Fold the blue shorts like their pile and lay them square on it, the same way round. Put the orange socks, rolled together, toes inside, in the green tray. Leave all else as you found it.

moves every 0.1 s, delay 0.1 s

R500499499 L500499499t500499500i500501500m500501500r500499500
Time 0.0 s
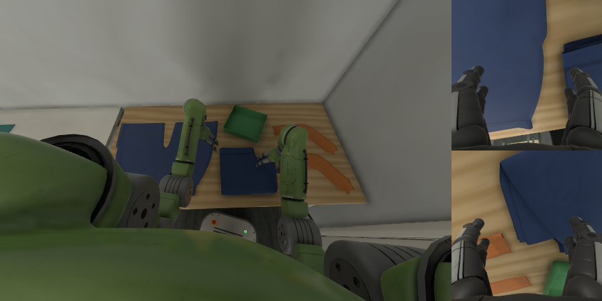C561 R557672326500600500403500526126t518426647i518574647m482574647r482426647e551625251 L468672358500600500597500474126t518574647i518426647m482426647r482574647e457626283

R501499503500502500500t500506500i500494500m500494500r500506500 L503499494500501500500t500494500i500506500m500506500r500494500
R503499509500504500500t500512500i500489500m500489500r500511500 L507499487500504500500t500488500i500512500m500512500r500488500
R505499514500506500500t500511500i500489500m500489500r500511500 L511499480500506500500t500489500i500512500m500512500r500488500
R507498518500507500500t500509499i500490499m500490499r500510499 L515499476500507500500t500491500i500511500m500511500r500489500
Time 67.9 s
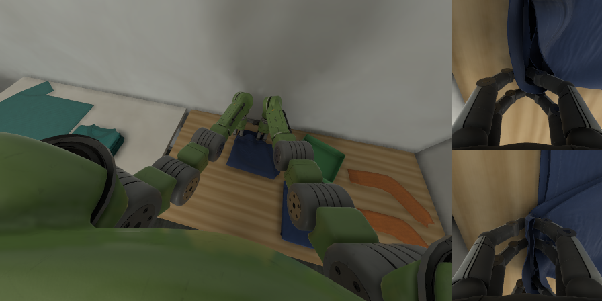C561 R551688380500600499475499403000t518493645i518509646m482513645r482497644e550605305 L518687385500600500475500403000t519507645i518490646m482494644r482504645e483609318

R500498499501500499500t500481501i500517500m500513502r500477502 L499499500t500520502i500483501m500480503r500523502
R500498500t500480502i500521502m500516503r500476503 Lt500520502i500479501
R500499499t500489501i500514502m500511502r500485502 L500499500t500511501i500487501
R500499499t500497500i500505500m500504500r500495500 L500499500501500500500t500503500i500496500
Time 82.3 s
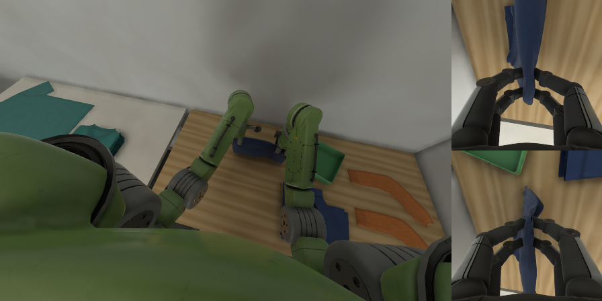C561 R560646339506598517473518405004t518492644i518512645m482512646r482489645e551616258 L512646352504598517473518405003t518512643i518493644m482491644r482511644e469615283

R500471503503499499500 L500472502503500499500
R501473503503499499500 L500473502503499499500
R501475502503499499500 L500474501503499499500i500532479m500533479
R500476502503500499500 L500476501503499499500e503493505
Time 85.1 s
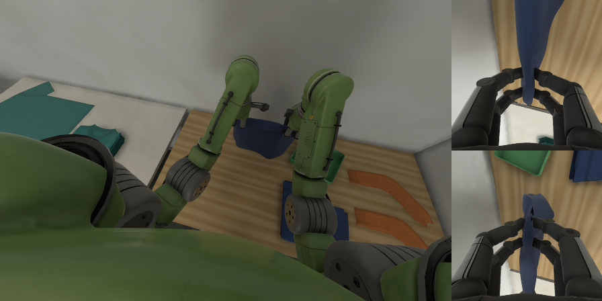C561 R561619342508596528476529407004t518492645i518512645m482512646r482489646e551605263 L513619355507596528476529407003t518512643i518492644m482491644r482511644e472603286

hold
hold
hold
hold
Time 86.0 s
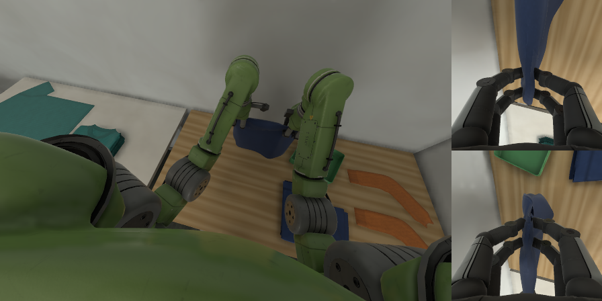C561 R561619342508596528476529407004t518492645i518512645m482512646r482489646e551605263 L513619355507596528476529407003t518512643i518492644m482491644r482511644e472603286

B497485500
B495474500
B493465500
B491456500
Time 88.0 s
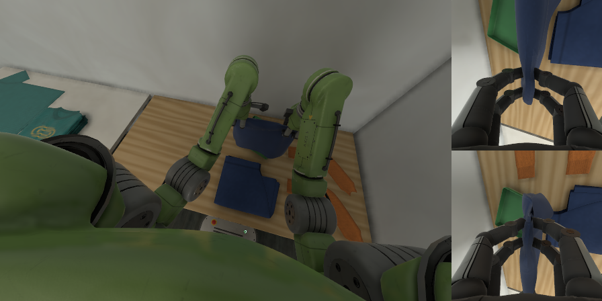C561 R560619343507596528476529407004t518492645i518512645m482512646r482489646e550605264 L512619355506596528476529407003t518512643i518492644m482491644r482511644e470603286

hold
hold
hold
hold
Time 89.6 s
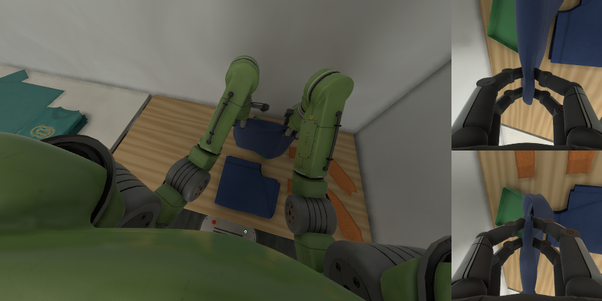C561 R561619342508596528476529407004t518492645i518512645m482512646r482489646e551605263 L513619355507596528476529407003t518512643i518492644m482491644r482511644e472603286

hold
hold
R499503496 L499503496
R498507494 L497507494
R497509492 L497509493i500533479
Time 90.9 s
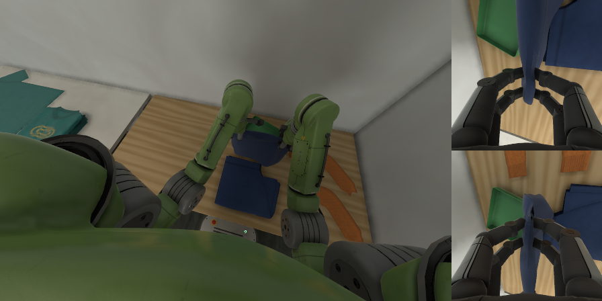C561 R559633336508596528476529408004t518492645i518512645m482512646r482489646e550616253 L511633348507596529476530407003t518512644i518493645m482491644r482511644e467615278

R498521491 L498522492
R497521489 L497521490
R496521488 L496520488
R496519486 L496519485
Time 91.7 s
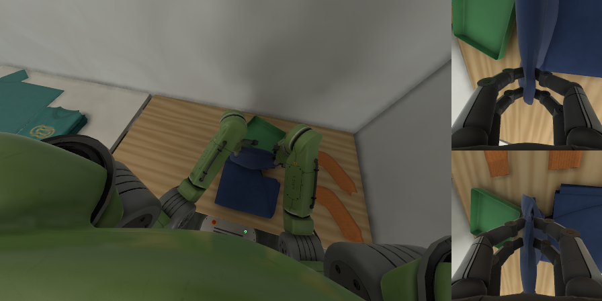C561 R556649325508595529476530408004t518492645i518512645m482512646r482489646e549625238 L508650338508596529475530408003t518512644i518493645m482491644r482511644e458623265

R494508477 L494508477
R494507476499500500500 L494507477499500500500
R494507476 L494507476
R494509478499500501500 L493509477499500500500
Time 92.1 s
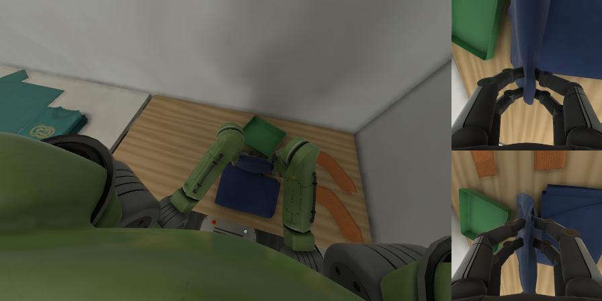C561 R554653316508596527476528407004t518492645i518512645m482512646r482489646e549626228 L506653329508596528475529407003t518512644i518493645m482491644r482511644e452623259

R494511479 L494511479499500501500
R495513480499500500500 L495513481498500501500
R495514481498500500500 L495514482
R496516482 L495516482
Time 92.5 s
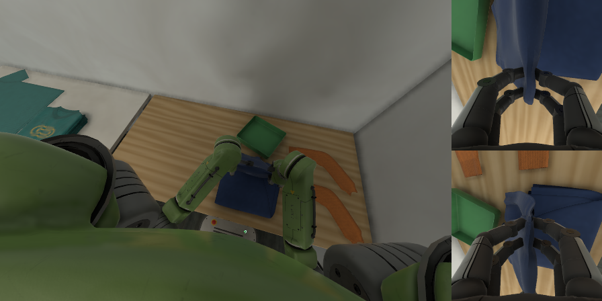C561 R552658307507596526476527407004t518492645i518512645m482512646r482489646e550627219 L503658320507596526475527407003t518512644i518493645m482491644r482511644e446624253

R496517483 L495517482499500500500
R495517483499500500500 L495518483498500500500
R495517483498500501500 L496517483
R496517483 L495517483499500500500
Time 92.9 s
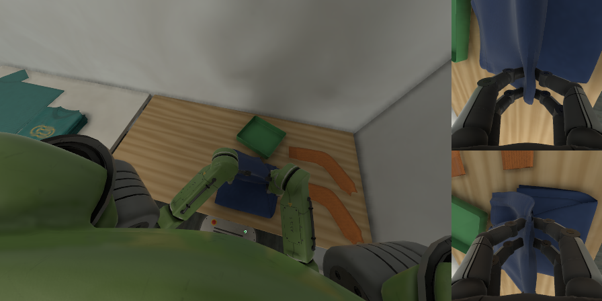C561 R550665300507597524475525406004t518492644i518512645m482512646r482489646e552628211 L502666313507597524475525406003t518512644i518493645m482491644r482511644e440624249

R496517482499500500500 L495517482498500500500
R496515482499500500500 L495516483
R496514484 L496515484499500501500
R496514485499500501500 L496514485499500501500
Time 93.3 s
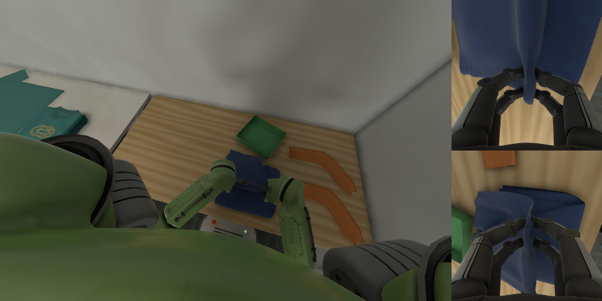C561 R548673293506597523475523406004t518492644i518512645m482512646r482489646e554628203 L500673306506597523475523406003t518512644i518493645m482492644r482511644e434624247

R496514485498500501500 L496513485498500500500
R496512486 L496512487
R497511488499500500500 L497511488499500500500
R497510489 L497510488
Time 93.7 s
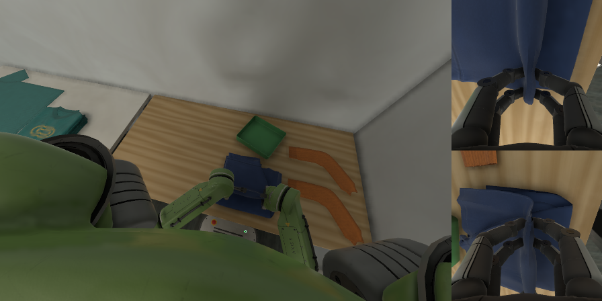C561 R546678287505598521475521406004t518492644i518512645m482512646r482489646e556627198 L498679300506598521475522406003t518512644i518493645m482492644r482511644e429624246

R497509489499500500500 L496509489499500500500
R498508491 L497508491499500500500r500465479
R498507492 L498507492
R499504495 L499505495
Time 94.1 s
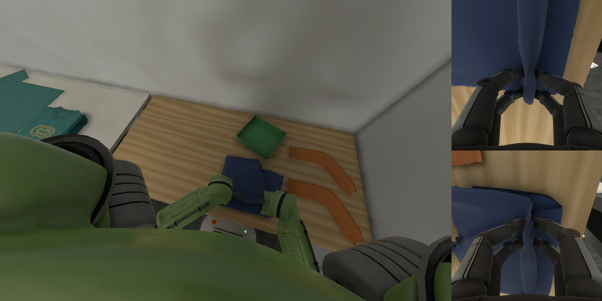C561 R545682283506598520475521405004t518492644i518512645m482512646r482489645e559626195 L497682296506598520475521405003t518512644i518493645m482492644r482511645e426623246

R500502497499500500500
R500501499
Re498507500 Le502519500
hold
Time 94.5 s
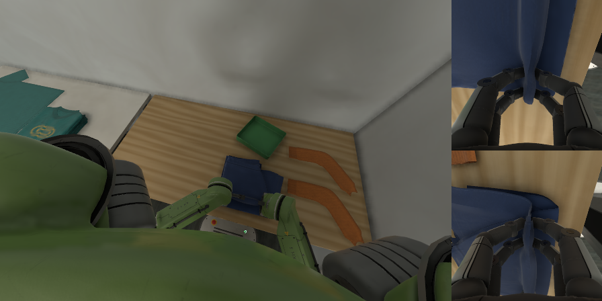C561 R545683282505598519475520405004t518493644i518512645m482511645r482489645e559626195 L497683295506598520476521405003t518512644i518493644m482492644r482511645e426626246

L499501499499500501500
hold
hold
hold
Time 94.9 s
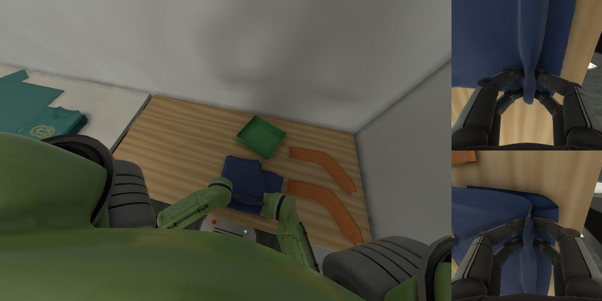C561 R545683282505598519475520405004t518493644i518512645m482511645r482489645e559626195 L497683295506598520476520405003t518512644i518493645m482492644r482511645e426628246

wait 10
R499502498 L498503499
R498503496e503503497 L498504498e500499499
R498504494e503502498 L497504497499501501500e499500500
R498504494 L496505497499501502500
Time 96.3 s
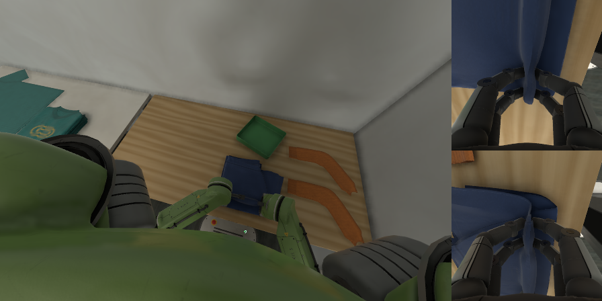C561 R544683281505598519475520405004t518492644i518512645m482511645r482489645e560626194 L497683295506598520476520405003t518512644i518493644m482491644r482511645e426627246

R497504494r500535478 L496506497
R497505494499500501500 L496507497
R498504495
hold
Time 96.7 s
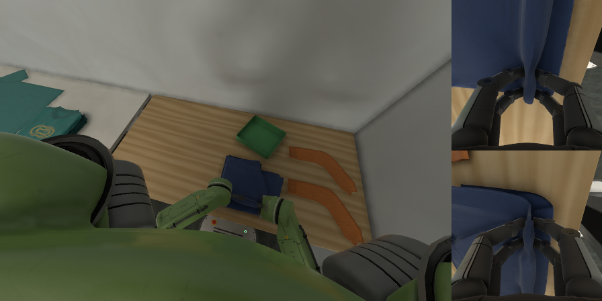C561 R544684280505598520475520405004t518492644i518512645m482511645r482489645e561626193 L496683294506598520475521405003t518512644i518493644m482491644r482511645e425627246

hold
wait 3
R499505496t500520488i500469481m500468480r500532480 L495507497t500481490i500530481m500531481r500468481
R498506495t500506496i500484492m500484491r500516492 L494508496t500494497i500513492m500514492r500485492
R498506494t500487501i500507500m500508500r500492500 L494509496t500510502i500489501m500490501r500508501e499504500
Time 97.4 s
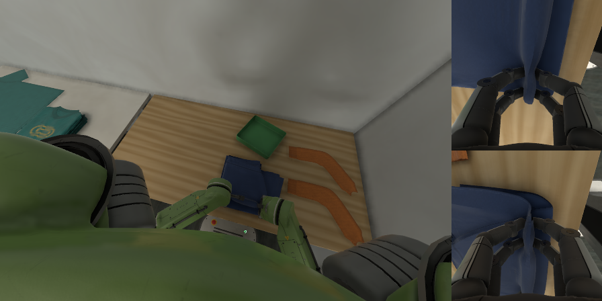C561 R543684279505598520474521406005t518492644i518512645m482511645r482488645e562626193 L496683294506598520475521405004t518512644i518492644m482491645r482511645e424627246

R498506494498499499500t500479502i500517501m500518501r500483502e502502499 L494509496498501503500t500517503i500479503m500480502r500518502e500507500
R498505495t500479502i500520502m500520501r500482502 L495507496t500517502i500477503m500479502r500519501
R499503497t500483502m500517501r500483503 L496505498i500479502m500481502r500515500
R499503499t500489501i500505501m500507501r500486502 L497505499t500510501i500484501m500487501r500509500
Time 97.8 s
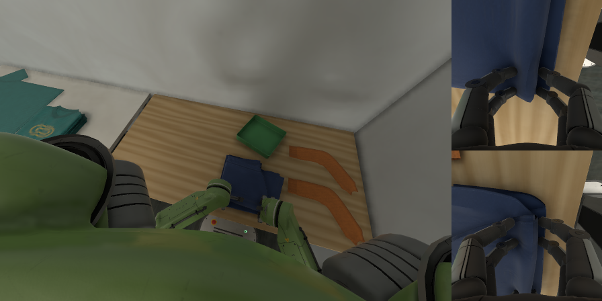C561 R543684278505598519475520405044t518470646i518530647m482529646r482474645e564625193 L495683293505598519474519405038t518526645i518472646m482471646r482527646e424627246

R499502499498500500500m500503500r500489501 L498504498i500489501m500491501
R499501498t500504499i500493499m500493499r500504500 L498504497499500502500t500505501i500496500m500497500r500503501
R499501498498500500500t500516497i500481495m500480495r500520496 L498504497498500501500t500496500i500511499m500510499r500493500
R499501497t500526493i500469488m500468489r500534489 L498503497t500487498i500524495m500524495r500481496
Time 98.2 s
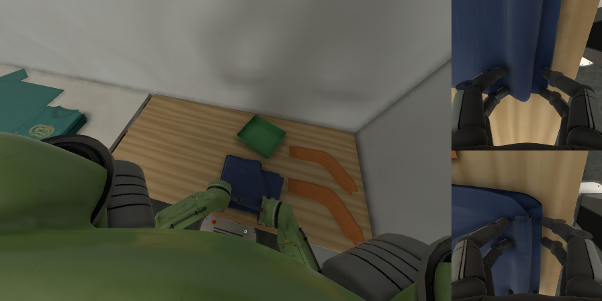C561 R543684276505598518475518405037t518471646i518524646m482525645r482471646e565624193 L494684291504599517474517405047t518528645i518465646m482466646r482528645e424627246

R499502495t500526491i500469486m500468486r500537485 L498503496499500501500t500479494i500535489m500535489r500471490
R499502494498500500500t500514496i500484494m500483494r500524492 L498502495t500506502i500500501m500499501r500507502
R499502493t500504500i500497501m500495500r500513497 L498502494499500501500i500490504m500488504r500518505
R498502492497500501500t500501502i500501503m500500503r500508500 L497502493498500501500t500518504i500484505m500484504r500522505
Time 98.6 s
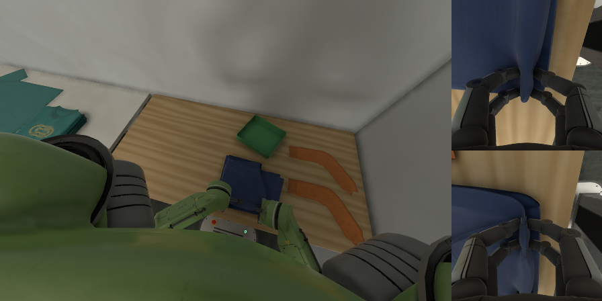C561 R542684274505598517475518405006t518485643i518508641m482510641r482485643e566624192 L494684289503599516474516405030t518524646i518478644m482477645r482522646e423627246

R498502492t500500501i500502503m500501502r500507500 L497501493497500501500t500508501i500487503m500488502r500510501
R498501492496500501500t500500501i500503502m500502501r500506500 L497501493497500501500t500501500i500490503m500491502r500503501
R498500492t500500501i500503502m500501501r500505500 L498500493497500501500t500498500i500492502r500498500
R498500492496499500500t500499501i500503501m500502501r500505500 L498499493497500501500
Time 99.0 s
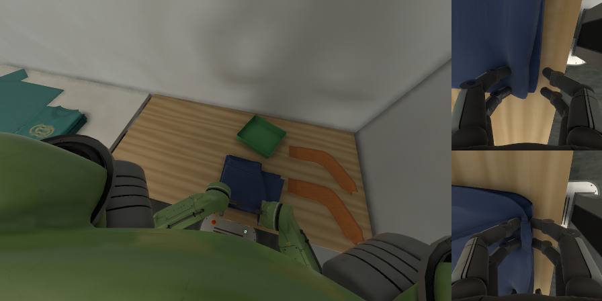C561 R541683272504599514475514404012t518484645i518512645m482513644r482482646e566623191 L493683286503599513474513404048t518530647i518466648m482465648r482531647e421626247

R499499493t500499501i500502501m500502501r500504500 L497499494497500501500i500499501m500501500
R499497494497500501500 L498498494497500501500i500502500m500503499
R499495495497500501500i500501501m500501501 L498496494497500501500i500504500m500505499
R499494497497500500500m500501501 L498495494497500501500i500506499m500506499
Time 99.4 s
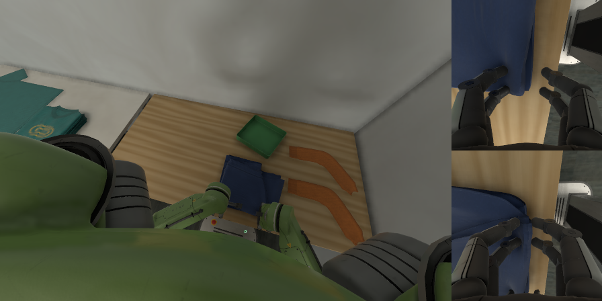C561 R541682269503600510475510404016t518483646i518515646m482515645r482484646e566622191 L492682283502600510474510404050t518529647i518463648m482465648r482530647e421624247

R499492498498500500500 L499493495497500501500i500508499m500507499
R499491498498500501500r500501500 L499491497498500501500i500508499m500506499
R499490499498500501500 L500490499498500501500i500506499m500506499
R500489502497500500500t500495500i500507500m500507500r500492500 L500489501497500501500i500503499m500503500
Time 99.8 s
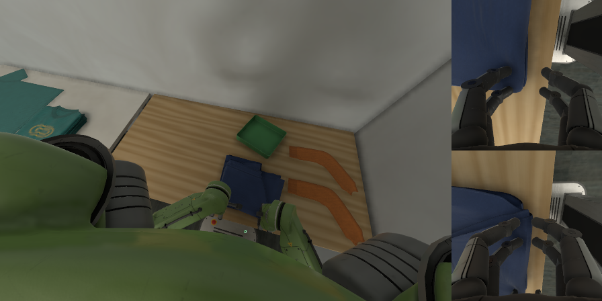C561 R541678268502600507475507403016t518483646i518515646m482516646r482486646e565622192 L492678282500600506474506404042t518529647i518471647m482471647r482530647e422623247

R501487505497500500500t500489500i500513500m500512500r500486500 L501487504497500501500i500500499m500501500
R502484508497500501500t500489500i500513500m500512500r500486500 L501484508497500501500i500499500m500499500
R502481510497500501500 L501482510497500501500
R503479512496500501500 L501481512497499501500
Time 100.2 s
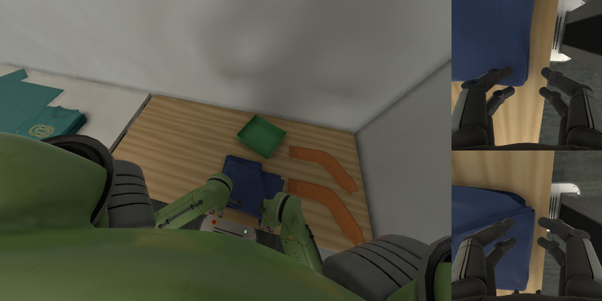C561 R541671271501600502475503403040t518472646i518528646m482528646r482472646e560622196 L492671284499600502473502404042t518529647i518471647m482472647r482530647e427622246

R504480514r500499500 L501481513497499501500
R502487510498500500500 L501487509498500501500
hold
hold
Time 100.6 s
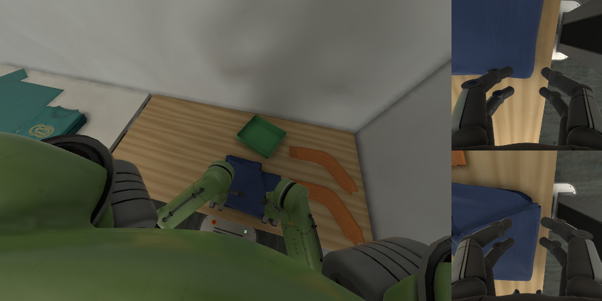C561 R542665274500600499475499403042t518471646i518529646m482529646r482471646e556620202 L492666288498600499474498403042t518529647i518471647m482471647r482530647e432620246

hold
R498500509t500502500i500498500m500498500r500502500 L503500509t500496500i500503500m500503500r500497500
R495500518t500507500i500492500m500492500r500508500e497511520 L507500519t500491500i500509500m500508500r500491500e517508506
R493500525t500511500i500488500m500489500r500511500 L510500526500500499500t500487500i500512500m500512500r500487500
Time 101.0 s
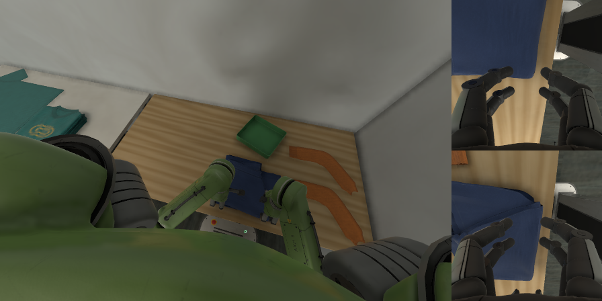C561 R541665278501600499475499403037t518474646i518527646m482527646r482473646e556622206 L494665292498600499474499403035t518525647i518474647m482474647r482527647e436621248

R493501528t500511500i500488500m500489500r500511500 L511501530t500487500i500512500m500512500r500487500
R493501530501500501500r500508500 L512501532t500496499i500505499m500504499r500495499
R493502530t500506498i500490497m500490497r500510497 L512501531501500499500t500488495i500518493m500517493r500482493
R493502528t500501500i500499500m500499500r500501500 L511501529t500498500i500504500m500504500r500496500
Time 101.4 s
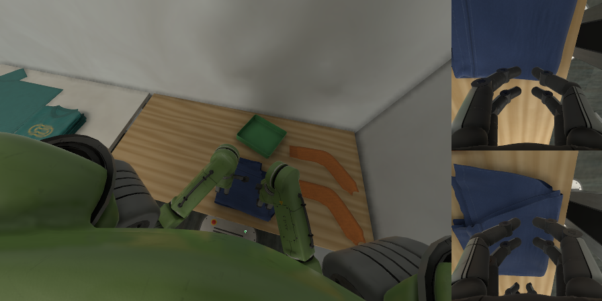C561 R538665290500600499475499403014t518485646i518514646m482515646r482485646e553625218 L499665304499600499474499403011t518513645i518487645m482486645r482513645e446622253

R495502525i500499500m500499500r500501500 L509502525t500493498i500509497m500509497r500490497
R497505521t500509497i500486495m500486495r500514495 L508504521t500503502i500495503m500495503r500505503
R498508517501501500500t500500501i500500501m500500501r500500501 L507508518m500497502r500504502
R499512515t500501500i500497500m500498500r500502500 L506512515
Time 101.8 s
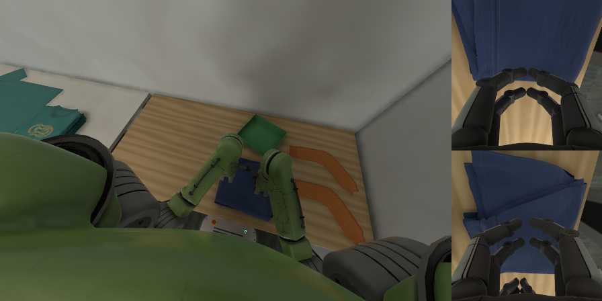C561 R536668300500600499474499403000t518490644i518506644m482507644r482493644e551627228 L502668314500600499474499403006t518511646i518489646m482489645r482510646e453624259

R500515513501500500500t500509497i500488495m500487495r500513495 L505515513
R500516509t500501500i500499500m500499500r500501500 L503516509
R500515506t500506498i500492497m500491497r500509497 L502515506
R500514503t500496502i500508503m500506502r500494502 L501514503
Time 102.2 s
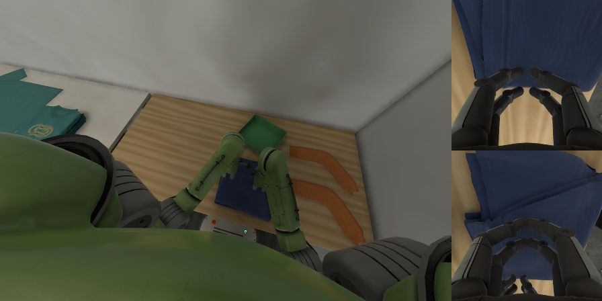C561 R536674304500600500474500403000t518491645i518505644m482507644r482493644e550630231 L504674319500600499474499403009t518512646i518487646m482488646r482512647e455627262

R500512501m500506502r500494502 L500512501501499499500
R500510500 L500510500
R500508500 L500508500501500500500
R500507500 L500506500
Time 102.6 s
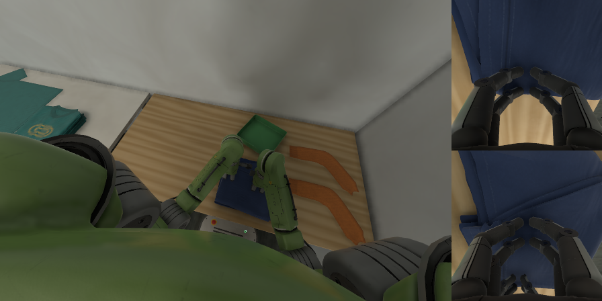C561 R536679305500600500474500403008t518488646i518512646m482512646r482488646e550632231 L504679319500600500475500403009t518512646i518487646m482488646r482512647e455629262

R500506499 L500505499
hold
hold
hold
R500500502m500501501e500494502 L500500501e500494500
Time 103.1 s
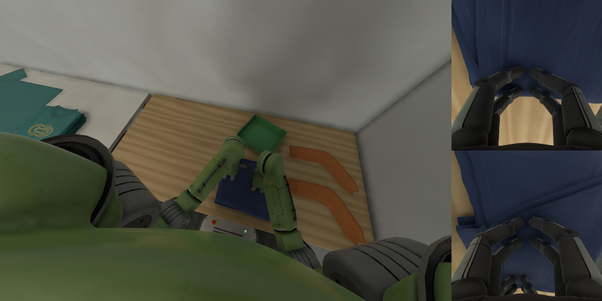C561 R537681305500600500474500403008t518488646i518512646m482512646r482488646e550633231 L504680319500600500474500403009t518512646i518487646m482488646r482512647e455630262

R500500505i500501501r500499501e499494504 L500500502e501494501
R501500507t500499501e499497506 L500501503e501497502
R501501506i500501500e499501506 L499501503e501501502
R501500506e499501506 L500500503e502501502
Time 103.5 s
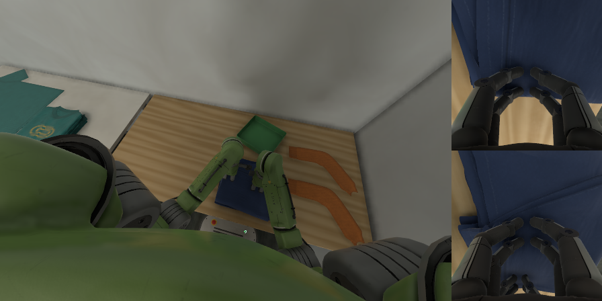C561 R537682307500600500474500403009t518488647i518513647m482513647r482488647e550633233 L504682321500600500474500403008t518512646i518488646m482488646r482513647e455630262

R501500507 L500500503e502501502
R501500507 L500500503e502500502
R501500507i500499500m500499499 L500500503t500501501i500499501e502500502
R501501506m500498499 L500500503e502500502
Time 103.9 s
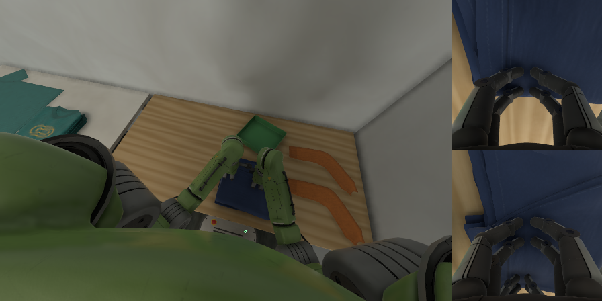C561 R537682310500600500474500403010t518488647i518514647m482514647r482488647e549633236 L504682322500600500474500403008t518512646i518488646m482488646r482513647e456630263

R500500506r500498500 L500500503e502500502
R500500504t501499500 Le501500501
Ri500498500 Lt501500500
Li500498501
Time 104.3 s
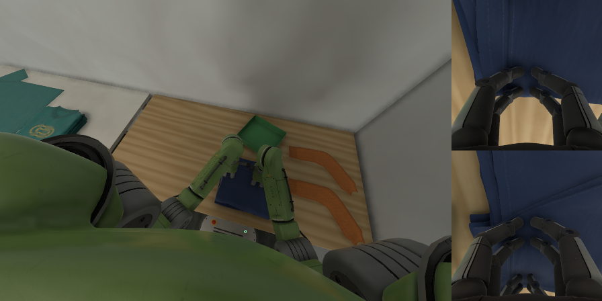C561 R537682312500600500474500403010t519488647i518513647m482512646r482488646e549633237 L504682323500600500475500403009t518513647i518488647m482488646r482513647e456630264

Ri500498499 Lt500499499
Rt500499500 Lt500499499
R501500503t499499500 L500501501
R501500505 L501501503i500498500
R501500507r500499501 L501500504
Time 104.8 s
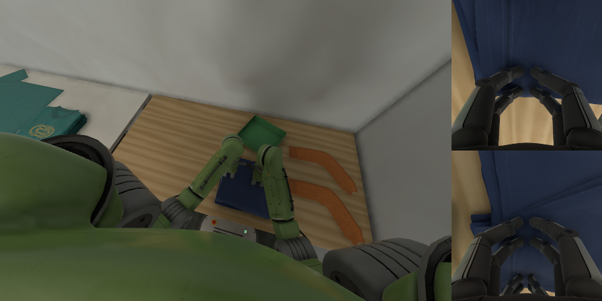C561 R538682313500600500474500403009t518487646i518512646m482512646r482487646e549633238 L504682323500600500474500403008t519513646i518488647m482488646r482513647e456630264

R501501507 L500500504
R501501507 L500500503i500497501
R502500507 L501501503
R502500507r500498501 L501500503t499500500
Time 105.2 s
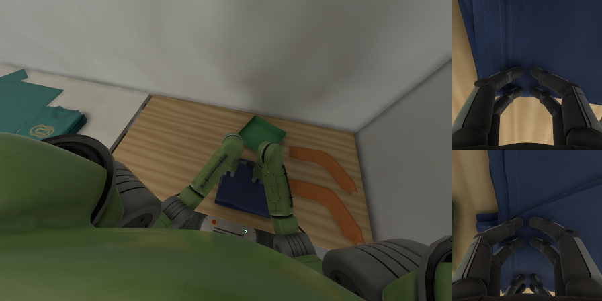C561 R538682316500600500474500403009t518487646i518512646m482512646r482488647e549633241 L505682325500600500474500403009t519512646i518488646m482488646r482513647e457630265

R501500507i500499500 L501500504
R501500507i500500501 L500500504
R502500507i500500501 L500501503
R502501506m500500501r500498501 L501501503
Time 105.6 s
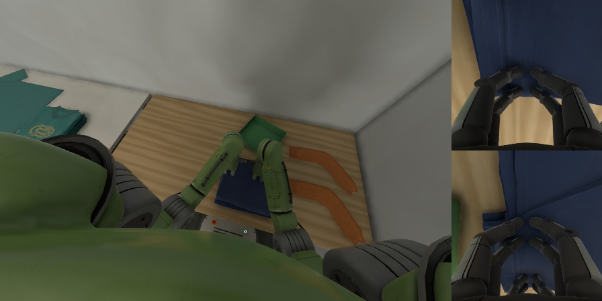C561 R539682319500600500474500403010t518487646i518513647m482512646r482488647e548633244 L505682326500600500475500403009t518512646i518488646m482488646r482513647e458630266

R501501506i500499499 L501500503
R501500507 L500500503t500500501i500497501
R501500507t501500500r500497501 L500501503
R501501504m500500499
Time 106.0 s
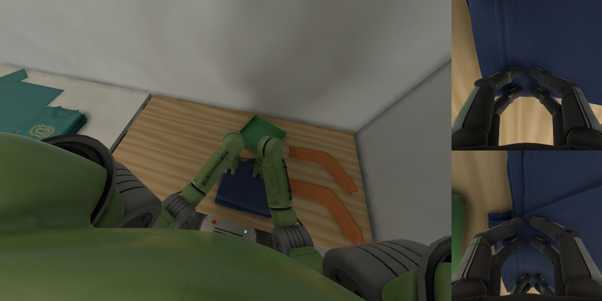C561 R539682322500600500474500403009t518487646i518512646m482513647r482488647e548633247 L505682328500600500474500403009t518512647i518488646m482488646r482513647e459630267

Rr500497500 L500500501t501500500
Rm500499499
Rt499500500 Lm500499501
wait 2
R500500500 Lm500499500
hold
Rm500498500 Li500496502
